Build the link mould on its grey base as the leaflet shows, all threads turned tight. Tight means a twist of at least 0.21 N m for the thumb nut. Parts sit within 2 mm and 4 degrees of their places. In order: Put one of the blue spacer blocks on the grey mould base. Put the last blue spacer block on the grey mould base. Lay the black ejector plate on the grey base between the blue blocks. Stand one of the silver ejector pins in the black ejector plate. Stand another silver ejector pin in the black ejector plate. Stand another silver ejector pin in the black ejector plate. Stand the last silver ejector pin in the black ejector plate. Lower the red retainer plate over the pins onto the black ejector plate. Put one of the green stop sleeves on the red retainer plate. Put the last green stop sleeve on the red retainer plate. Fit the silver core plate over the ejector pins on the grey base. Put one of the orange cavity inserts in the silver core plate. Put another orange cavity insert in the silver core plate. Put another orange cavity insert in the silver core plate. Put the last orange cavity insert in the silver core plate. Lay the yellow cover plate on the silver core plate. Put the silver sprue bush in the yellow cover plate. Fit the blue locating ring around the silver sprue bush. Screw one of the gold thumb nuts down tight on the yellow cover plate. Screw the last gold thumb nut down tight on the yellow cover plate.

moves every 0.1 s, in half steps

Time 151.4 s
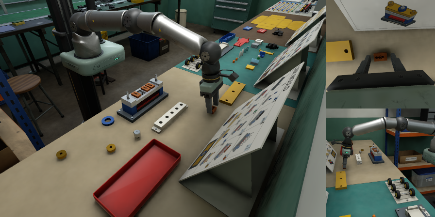C539 R551625406517598488442500418054e470555468

R502508501
hold
R500502500500500500460
R498500499500500500460
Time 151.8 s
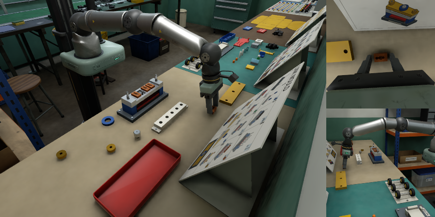C539 R552626406517598488442500418036e470556468

R500500500500500500460
R500500500500500500490
R500498500500500500490
R500488500500496500490
R498474499501492503500
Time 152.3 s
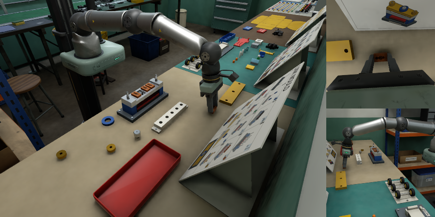C539 R551624406517598488444500417035e470556468

R493452502501480503500
R482436504501464504500
R456432505501452504500
R431446509502448505500
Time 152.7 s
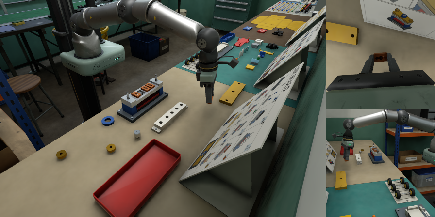C539 R545612406517598494470499405035e467545467

R415462511502448505500e454390511
R405476514501450504500
R401484515501452503500
R399482514504452501500
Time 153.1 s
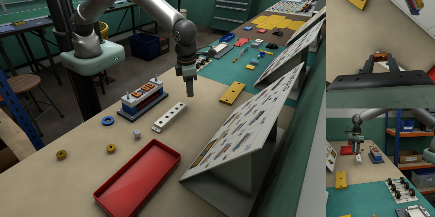C539 R524606409516599500508499400035e455521469

R402484513504452501500
R402484513502452501500
R402484513502452501500
R402484513503454499500
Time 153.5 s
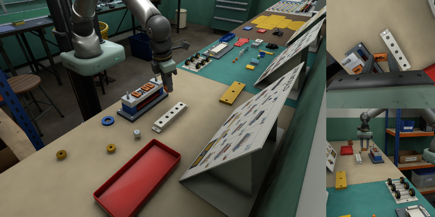C539 R502603412515599507543500410035e440508468

R402484513503454497500
R402484513503452497500
R411490510503456497500
R424496509503460497500
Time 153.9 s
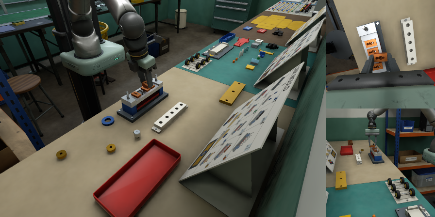C539 R482600415514598514571500429035e426500468

R451508506501470498500
R480516503501482498500
R496514501
hold
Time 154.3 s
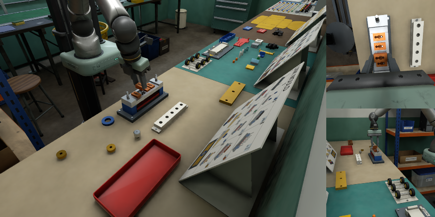C539 R477603415513598516578500438035e422499467

R500500500
hold
hold
R500502500
R500508500
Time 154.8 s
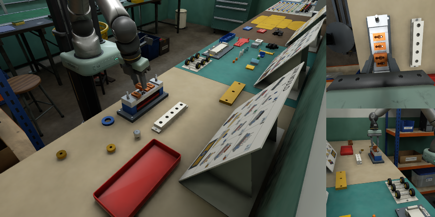C539 R477603415513598516578500438035e422499467

R500512500
R500512500
R500510500
R500510500
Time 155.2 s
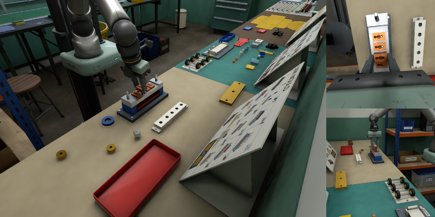C539 R477606415513598516578500438035e422500466

R500510500
R500510500
R500510500
R500508500
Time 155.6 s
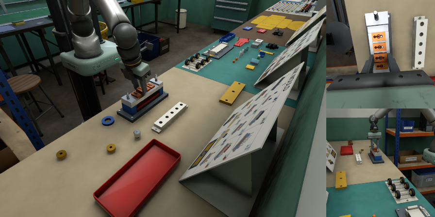C539 R477608415513598516578500438035e423501465

R500508500
R500510500
R500508500
hold
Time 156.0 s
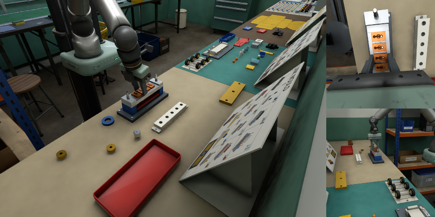C539 R477610415513598516578500438035e423501464

hold
R500502500499500502511
hold
R500502500500500500500
hold
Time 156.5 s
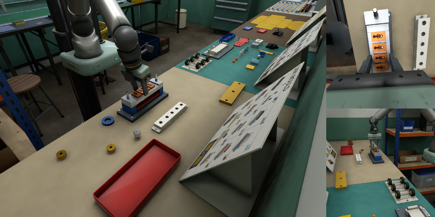C539 R477610415513598516578500438046e423501464

R500496500
R500484500501500498500
R513470500498500495500
R541464504493500491500
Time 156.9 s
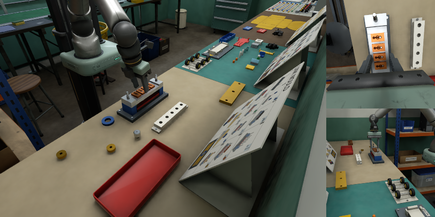C539 R479605415516598515578497438046e422500465

R571472511491498488500
R593490513490498486500
R606506513490500486500
R610512515490500486500
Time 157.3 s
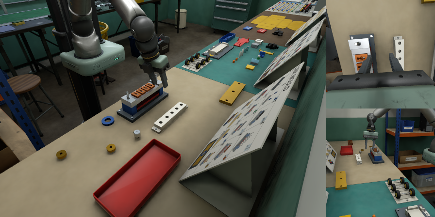C539 R500604418525596508578485439046e428501467

R612512515490498486460
R610512515488498487460
R610512515488500487475e554528509
R609510516490500486500e555530512
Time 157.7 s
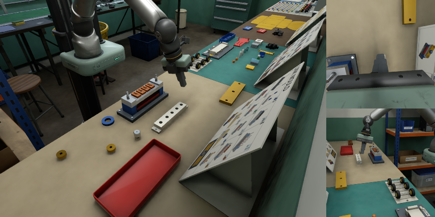C539 R524607422534594501576472441000e439507468

R610510515490498486500
R610512515488498485500
R610512515488500485500
R610510515488500485500
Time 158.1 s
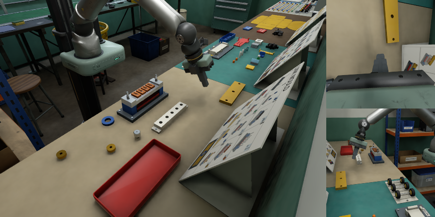C539 R549609425544590494573460445000e451516470

R610510515488500487500
R608510514488500487500
R608510514488500485500
R610510513488500485500
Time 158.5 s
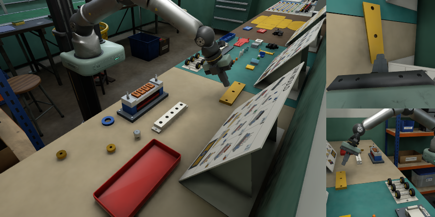C539 R573611429553584487569449449000e464529474

R608512514488500487500
R598514512490500488500
R578516509491500488500
R544522503493500491500
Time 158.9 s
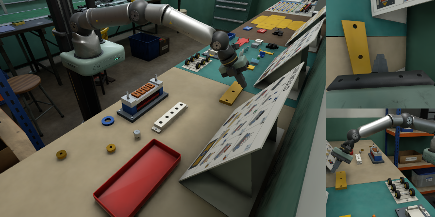C539 R592614432560578482565440453000e475549479

R517520500
R503512497
R501504498
hold
hold
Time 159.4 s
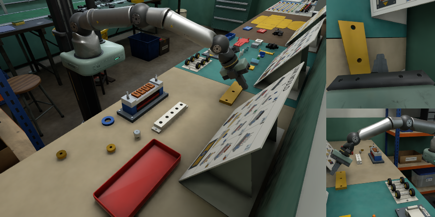C539 R593617432561577481564439453000e476552479

R500512500
R500526500
R500536500
R497538501
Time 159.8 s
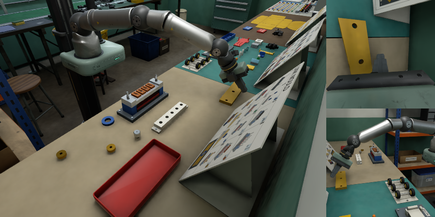C539 R593621432561577481564439453000e477555479

R494528504
R491516507
R486506510501500503500
R478502513502500507500
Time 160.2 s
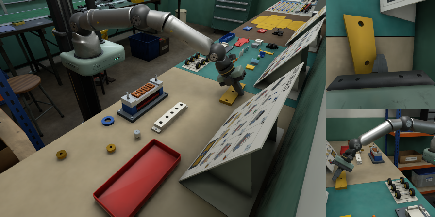C539 R591626433560578481564439453000e476553479

R468502522506502513500
R461502531508502518500
R456504533510502521500
R453506534509502522500
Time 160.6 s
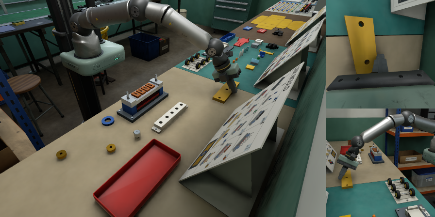C539 R583625438551584484569449449000e475545481

R453506536509502522500
R453508536511504523500
R457508531509502522500
R462508529508502520500
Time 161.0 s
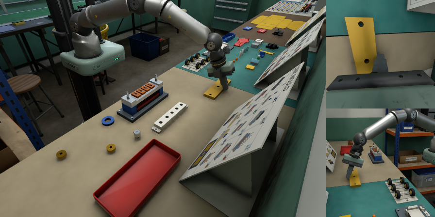C539 R574625445537592489575463445000e474539484

R470508523505500515500
R481506517505500510500
R490498509504500508500
R497488503504500508500
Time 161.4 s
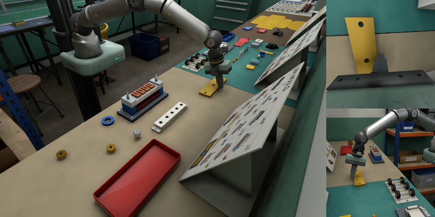C539 R570625448530595491577470444000e474538485

R494470504505500517500
R486460508507502526500
R472468519510502531500
R460482528510502531540
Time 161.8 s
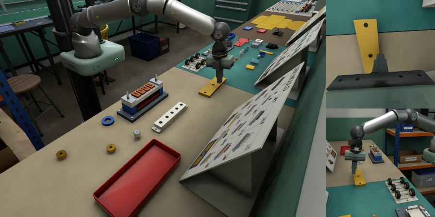C539 R567619450513599496580487442000e476543486

R465490526508500524540
R479494516505500517540
R489498507501500509534
R497502503501500503500
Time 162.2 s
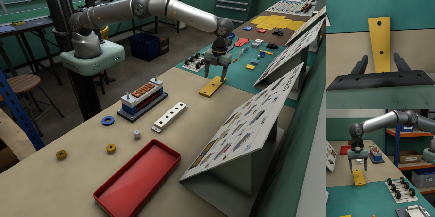C539 R561617454500600499581499442074e478546487

hold
hold
R501508498
R503518499500502500500
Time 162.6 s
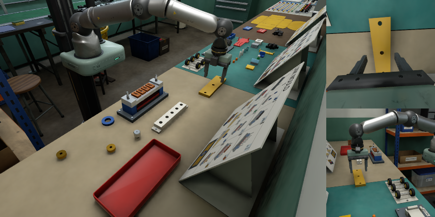C539 R561618454500600500581500442074e478546487

R503530497500504500500
R505538498
R503536497
R501528498
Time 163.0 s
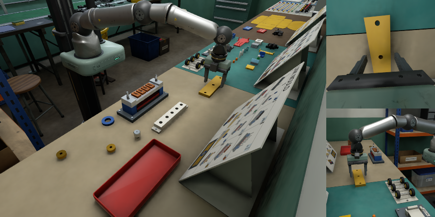C539 R562625453500600500580500440074e479551486

R500516500
R500508500
hold
R500502500
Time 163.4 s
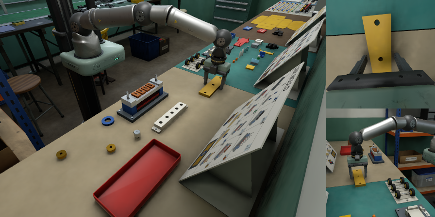C539 R562628453500600500580500440074e479552486

R500500500500502500460
R500500500500502500460
R500500500500500500460
R500500500500500500490
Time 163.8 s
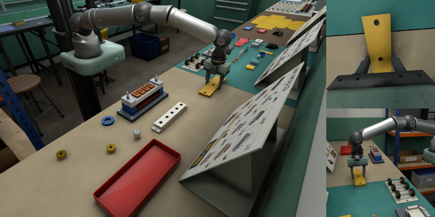C539 R562628453500600500580500439056e479552486

R500498500500500500490
R500488500500500500490
R498472499
R486446493
R469428486e479424505
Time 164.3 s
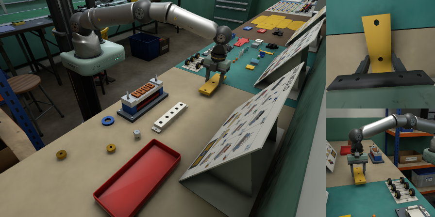C539 R561622453500600500580500440056e478548486

R443432475
R422448469
R409460463
R407464462
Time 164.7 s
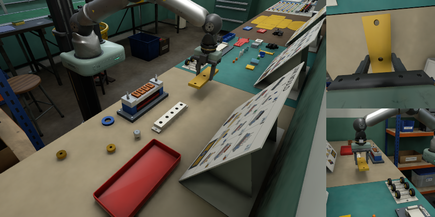C539 R545611446500600500580500439056e468526485

R407466462
R406464461500502500500
R406464461
R406466461
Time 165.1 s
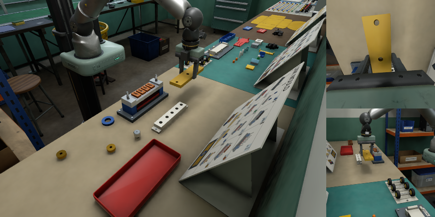C539 R524604437501600500579499439056e454510483

R407466462499500502500
R407466462
R408466460
R408466460
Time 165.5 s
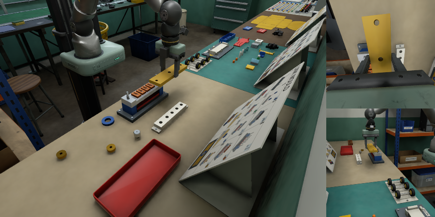C539 R504597428500600500579499439056e442500482

R407466462500502500500
R409470463
R417486465
R432506471
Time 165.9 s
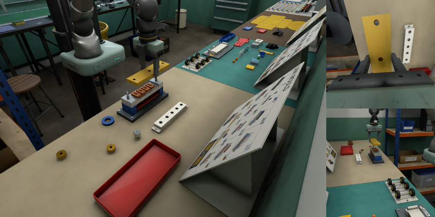C539 R484592420501600500579499438056e430494482

R461518484e496500494
R485522495
R500514500
hold
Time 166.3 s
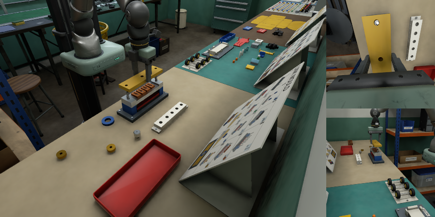C539 R479596418500600500579499438056e430494481

hold
hold
R500500500
R500504500
R500508500
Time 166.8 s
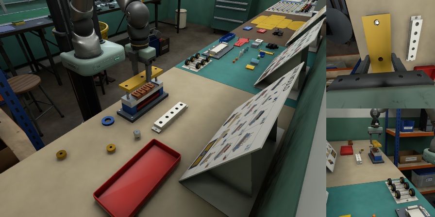C539 R479597418500600500579499438056e430494481

R499510502
R499510502500502500500
R500508500
R500508500
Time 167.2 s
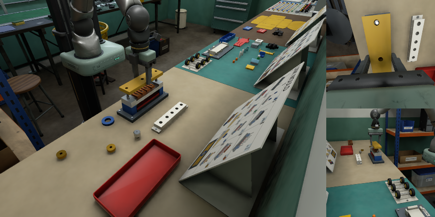C539 R479599418500600500578499438056e431495480

R500508500
R500508500
R500508500
R500508500
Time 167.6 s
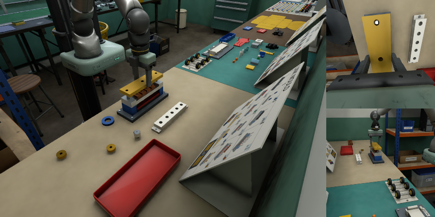C539 R479602418500600500578499438056e432496479

R500508500
R500508500
R500508500
R500508500
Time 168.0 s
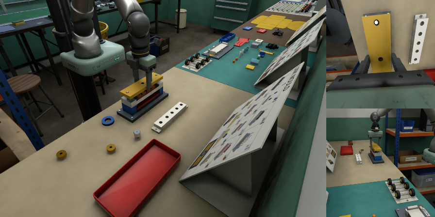C539 R479604418500600500578499438056e432497478

R499508502
R500510500
R500510500
R500508500
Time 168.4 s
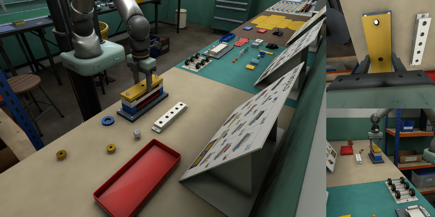C539 R479607418500600500578500438056e433497477

R500506500
hold
R500500500
hold
hold
